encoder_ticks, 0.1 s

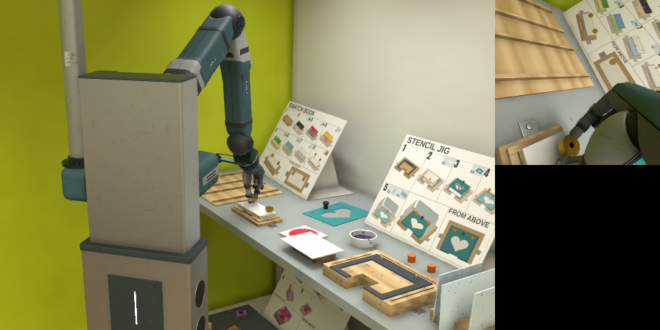R joints 13 47 126 -31 0, 518 -87 43, 0 0 -100, 97 -22 0, 14, tips 14 26 124, 16 65 125, 6 44 64. Torso joints 696. Base. Camera -1297 -591 683, 92 27 -27, 28 -96 0
2192,2586,3485,1699,2052,14,14,26,124,16,65,125,6,44,64,696,0,0,2048

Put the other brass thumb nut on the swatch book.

2192,2587,3484,1698,2052,13,2,28,124,28,63,125,6,44,68,696,0,0,2048
